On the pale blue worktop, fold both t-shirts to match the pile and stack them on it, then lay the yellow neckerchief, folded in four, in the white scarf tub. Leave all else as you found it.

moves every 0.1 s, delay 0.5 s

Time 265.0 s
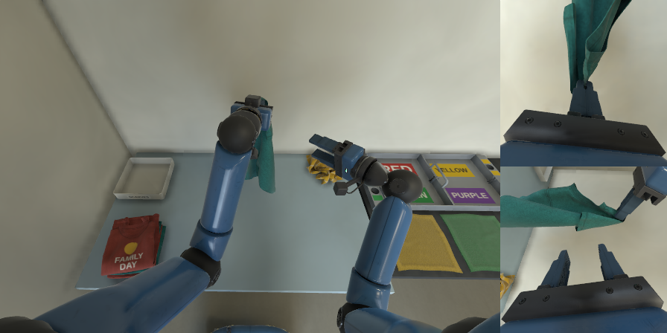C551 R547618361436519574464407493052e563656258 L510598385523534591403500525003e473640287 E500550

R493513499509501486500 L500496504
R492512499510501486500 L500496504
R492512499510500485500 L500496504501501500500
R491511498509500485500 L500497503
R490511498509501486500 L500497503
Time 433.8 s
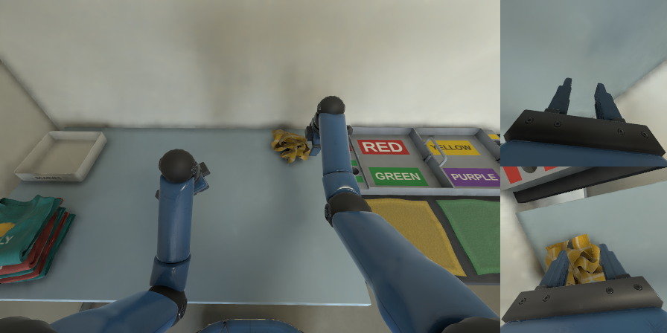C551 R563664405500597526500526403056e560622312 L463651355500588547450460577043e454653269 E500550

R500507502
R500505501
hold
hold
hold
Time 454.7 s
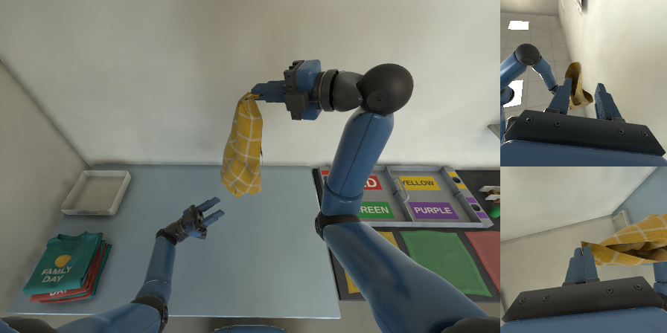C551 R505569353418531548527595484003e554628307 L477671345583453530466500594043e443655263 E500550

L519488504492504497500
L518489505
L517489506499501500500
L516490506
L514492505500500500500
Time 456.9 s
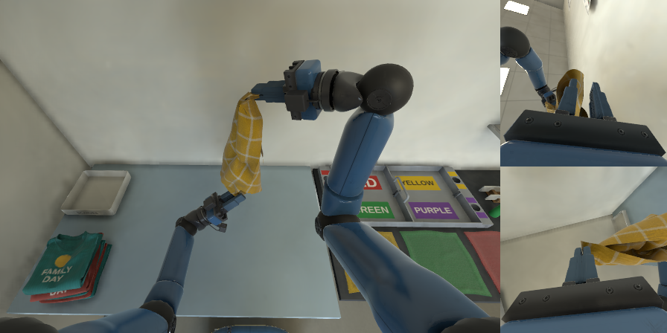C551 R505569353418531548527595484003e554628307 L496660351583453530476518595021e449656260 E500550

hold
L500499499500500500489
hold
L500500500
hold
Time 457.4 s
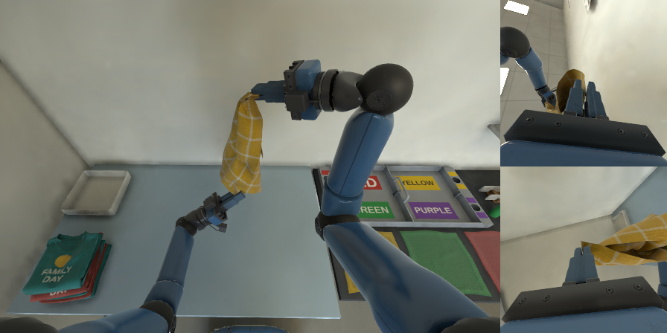C551 R505569353418531548527595484003e554628307 L496660351583453530476518595011e449656260 E500550

hold
hold
hold
hold
hold
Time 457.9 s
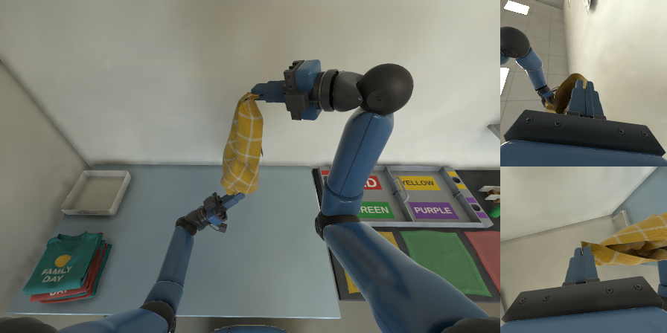C551 R505569353418531548527595484003e554628307 L496660351583453530476518595006e449656260 E500550

hold
hold
hold
hold
hold
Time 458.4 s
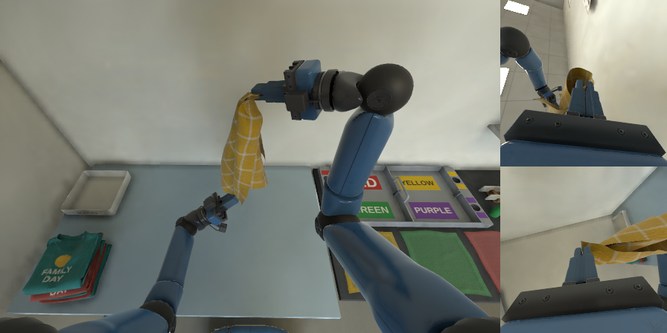C551 R505569353418531548527595484003e554628307 L496660351583453530476518595005e449656260 E500550

hold
hold
hold
hold
hold
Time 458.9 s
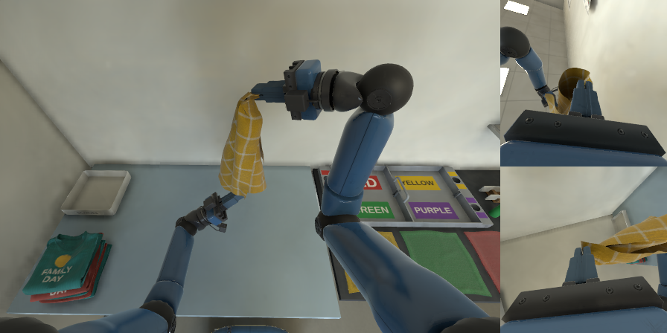C551 R505569353418531548527595484003e554628307 L496660351583453530476518595002e449656260 E500550

hold
hold
hold
hold
hold
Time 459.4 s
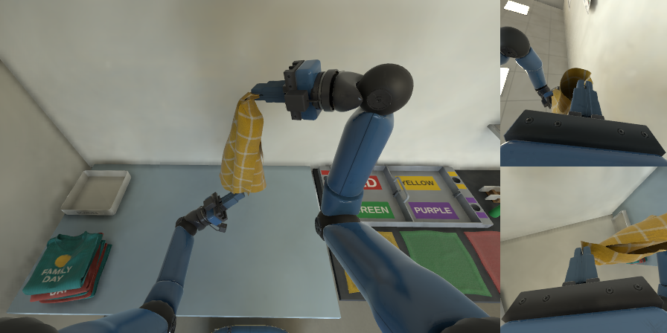C551 R505569353418531548527595484003e554628307 L496660351583453530476518595002e449656260 E500550

hold
hold
hold
hold
hold
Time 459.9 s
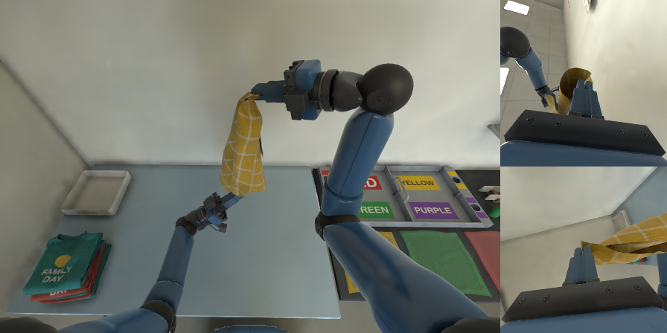C551 R505569353418531548527595484003e554628307 L496660351583453530476518595002e449656260 E500550

hold
hold
hold
hold
R501500500 L499498499502498502500
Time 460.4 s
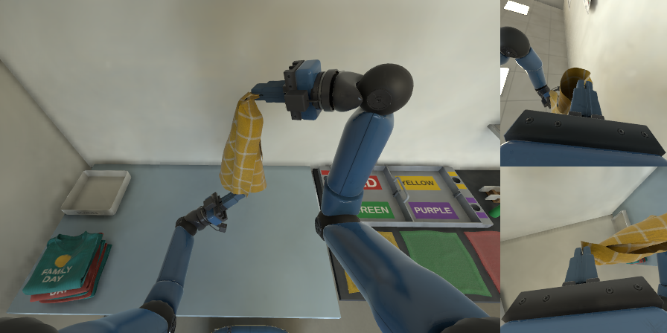C551 R505569353418531548527595484003e554628307 L496660351583453530476518595002e449656260 E500550

R503500500 L497496499505496505500
R506500500501501500500 L495494499507495507500
R507501501501502500500 L494492499508494509500
R508502501 L494491499509493510500
R508502501500501500500 L494490500510493510500
R509502501500501500500 L494489500510493509500
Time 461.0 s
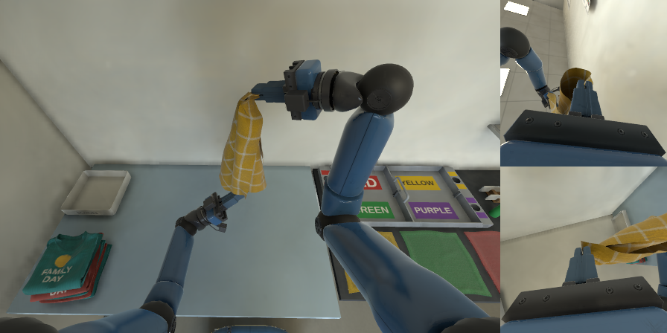C551 R506569353418531548527595484003e554628307 L496659351583454531474517595002e448656259 E500550

R509503501500501500500 L494488500510493509500
R509504501500502500500 L494487499509493510500
R509504501 L493486499509492510500
R510503500500501500500 L493485500510493509500
R510504500500501500500 L493485500510493509500
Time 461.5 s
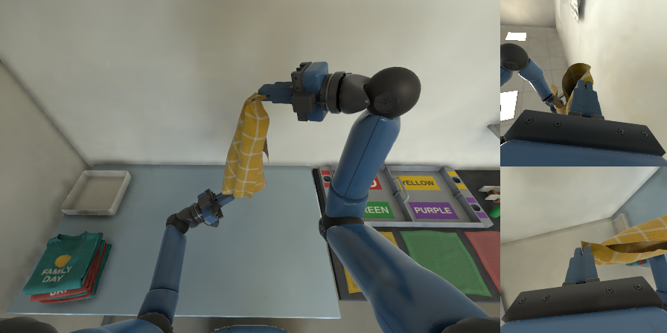C551 R510570354419531550526595484003e558630306 L493655351587464534461494592002e448657253 E500550

R510505501500502500500 L493484500509493509500
R511505501 L493483501509493510500
R512504501500502500500 L493483501509493511500
R512505501500503500500 L492482501508493511500
R513506501500503500500 L491480501507494511500
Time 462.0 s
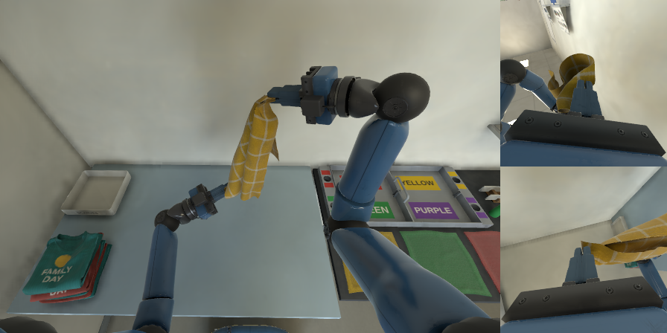C551 R515572354420531552526595484003e561631304 L489647351587473540452469583002e448658247 E500550

R515507501500503500500 L491479501506494512500
R515508501500503500500 L491477501506494512500
R516509501500503500500 L490475501506494512500
R516510501500503500500 L490474501506493513500
R516511501500503500500 L491474501506493513500
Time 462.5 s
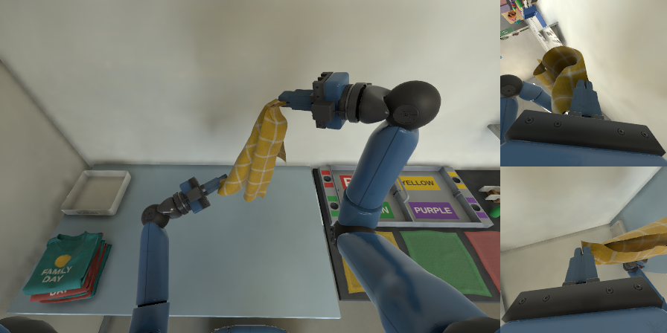C551 R521575355422531555525595483003e564633301 L485639351586483548451449570002e448658245 E500550

R515512501500503500500 L492473501506494512500
R514512501500504500500 L493473502507494512500
R511512501500504500500 L495473502507494512500
R509512501500503500500 L497474501506495513500
R508513500500503500500 L499474501505495514500
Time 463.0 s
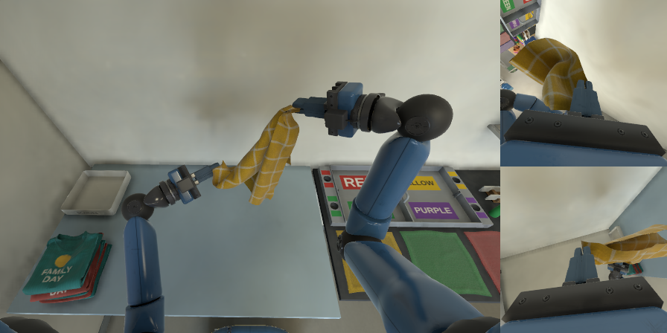C551 R529579356426531559524595481003e568637296 L480626352582497557457430558002e447658246 E500550

R508515500500504500500 L500475501504496514500
R508516501500504500500 L501475501504497514500
R507517501500503500500 L501475502504497514500
R506518500500503500500 L502475502504496514500
R506519500500504500500 L503474501503496514500
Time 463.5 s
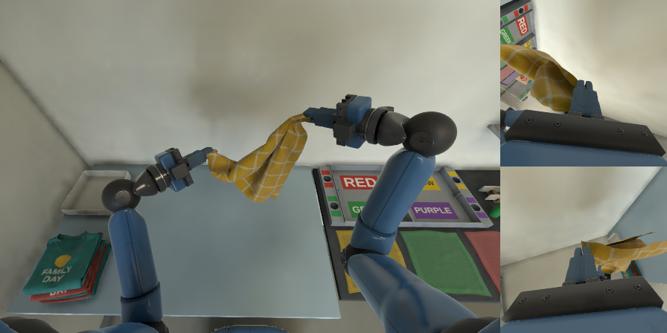C551 R536586356429531564523595480003e570642289 L477611353574509566471415544002e446657253 E500550

R505520500500504500500 L504473501503496514500
R504520500500503500500 L504474502504497514500
R503519500500503500500 L505477502504497513500
R502517500500503500500 L505479501503497511500
R501513500 L505484500502498508500
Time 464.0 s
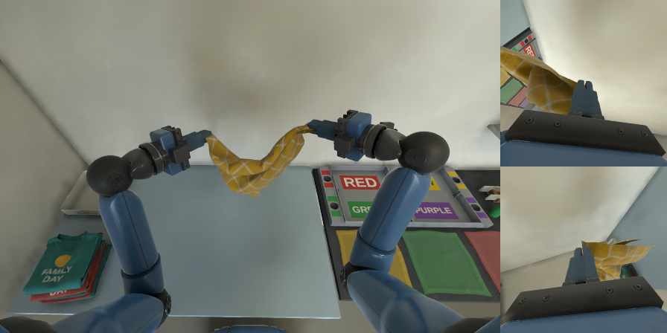C551 R541597357434531569521595478003e568649277 L477596354563524574494407535002e445651274 E500550

R501509500500501500500 L503489500501499506500
L501494500501499503500
R500501499
hold
hold
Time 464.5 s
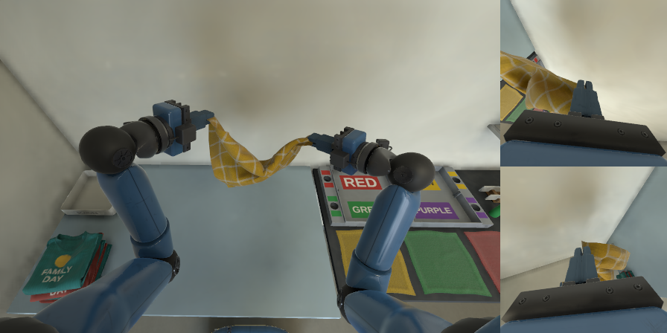C551 R543607357438531573520595477003e565653268 L479583354552533579514406530002e449641292 E500550

hold
hold
hold
hold
L500500500
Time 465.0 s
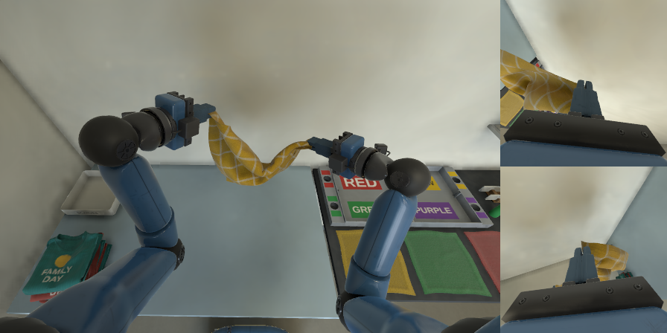C551 R543609357439531573520595476003e565654266 L480581355550534580518406529002e450640294 E500550

hold
hold
hold
hold
hold
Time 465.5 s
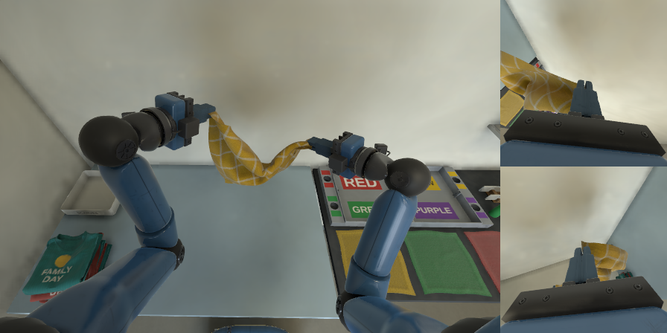C551 R543609357439531573520595476003e565654266 L480581355550534580518406529002e450640294 E500550

hold
hold
hold
hold
R500500500500500500521
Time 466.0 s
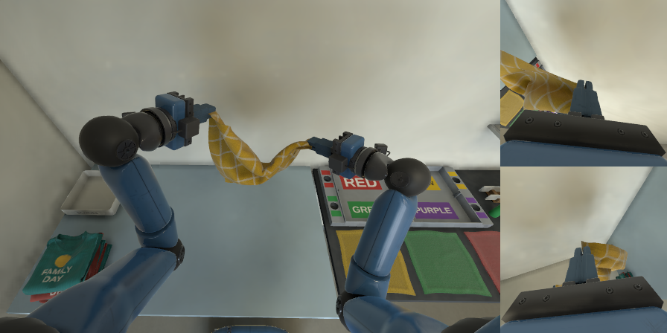C551 R543609357439531573520595476003e565654266 L480581355550534580518406529002e450640294 E500550

hold
hold
hold
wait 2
R500499499500500500518
R501499498
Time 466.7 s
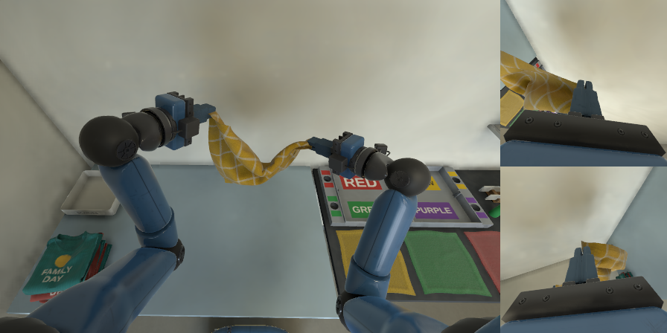C551 R543609357439531573520595476007e565654266 L480581355550534580518406529002e450640294 E500550

R503498495
R507498492
R508499490499500501500
R504502489498501504500
R500507489495501507500
